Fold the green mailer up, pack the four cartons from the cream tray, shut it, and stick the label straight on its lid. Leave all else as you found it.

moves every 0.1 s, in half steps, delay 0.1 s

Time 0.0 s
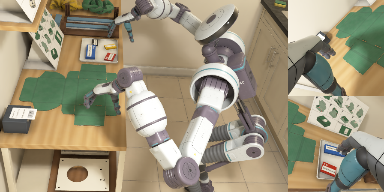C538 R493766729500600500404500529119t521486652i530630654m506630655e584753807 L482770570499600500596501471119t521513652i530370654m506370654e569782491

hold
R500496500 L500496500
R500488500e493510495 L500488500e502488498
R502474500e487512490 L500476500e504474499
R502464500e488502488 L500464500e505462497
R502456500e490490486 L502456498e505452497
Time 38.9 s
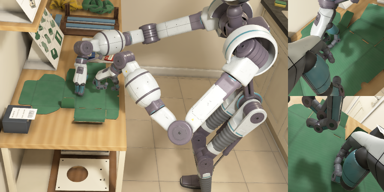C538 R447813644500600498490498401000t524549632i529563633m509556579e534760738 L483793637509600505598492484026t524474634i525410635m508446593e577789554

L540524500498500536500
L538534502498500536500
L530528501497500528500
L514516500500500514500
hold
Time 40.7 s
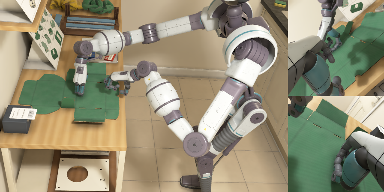C538 R447813644500600499490499401000t524550632i529563634m509556579e534760739 L491797637480598503597520484026t524474634i525410635m508446593e593796548

R500494500i503483489
R502510500t503518489i503484489
R504528501t503517490i503485490
R500530500
R500536500t504519489i504483489
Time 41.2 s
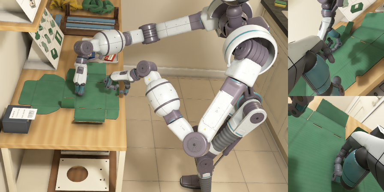C538 R447813644499600499490499401000t524550632i528563634m509556579e535760738 L491796637479598503596521484026t524474634i525410635m508446593e593795548

R500544500
R500546502
R500546502
hold
hold
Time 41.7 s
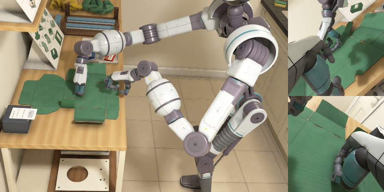C538 R447813644499600498490498401000t524549632i528562633m509556579e535761738 L492797637480598503596521484026t524474634i525410635m508446593e594795548

hold
L504526499501500496500
L510548500501500494500
L506566499501500494500
L492562499
L490548498
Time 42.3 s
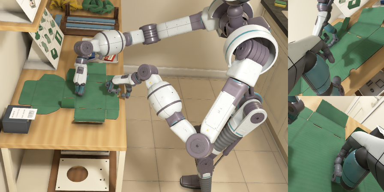C538 R447813644500600498490498401000t524549632i528562633m509556579e535761738 L494806637482598503597518484026t524474634i525410635m508446593e599798548

L490528498e505500495
L494516499
L494516497
hold
hold
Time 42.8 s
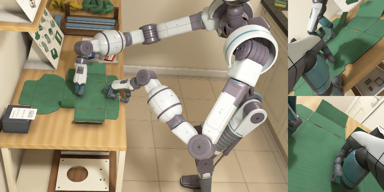C538 R447813644500600498490498401000t524549632i528562633m509556579e535761738 L494811637482598503597518484025t524473633i525410635m508446593e600798547

hold
L486508498
L480508497
L476508496
L480506499
L482502499501500496500
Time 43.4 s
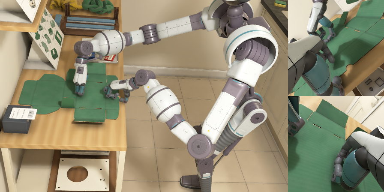C538 R447813644499600498490498401000t524549632i528562633m509556579e535761738 L492811637483598503597517484027t525475634i525410635m508446593e598798548

L484498497499502492500
L482492497500500486500
L482488497501500482500t499497498
L480484499502500478500t499496498
L478484496502500476500t499495497
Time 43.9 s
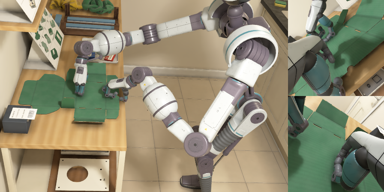C538 R447813644499600498490498401000t524549632i528562633m509556579e535761738 L491809637493600503598507484029t525477635i525410635m508446593e591796550

L476482498502500474500
L474484498503500470500t498494496
L474482498503500468500
L476484496503500470500t500500501
L474482498502500476500t500502502
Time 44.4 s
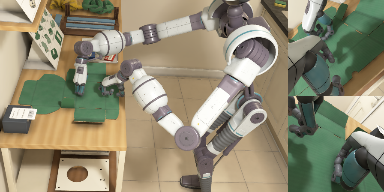C538 R447813644500600498490498401000t524549632i528562633m509556579e535761738 L488804637517598506597484484023t524472632i525410635m508446593e579791555

L472482497501500482500
L470482497499500492500
L470484497499500504500
L468484497500500512500
L472484496499500518500
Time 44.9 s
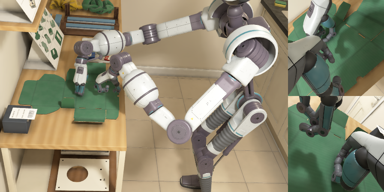C538 R447813644500600498490498401000t524549632i528562633m509556579e535761738 L483798637524597506596478483025t524473634i525410635m508446593e572787558

L496474497498500526500
L526470500497500532500
L542488503499500534500e555520458
L540514502498500536500
L538532502496500536500
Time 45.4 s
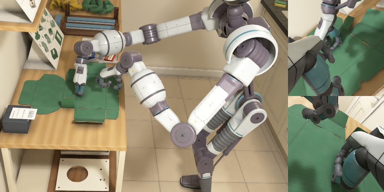C538 R447813644499600498490498401000t524549632i528562633m509556579e535761738 L486792637499600504599502484025t524473634i525410635m508446593e582790550

L534532501497500534500
L522522502498500522500
hold
hold
hold
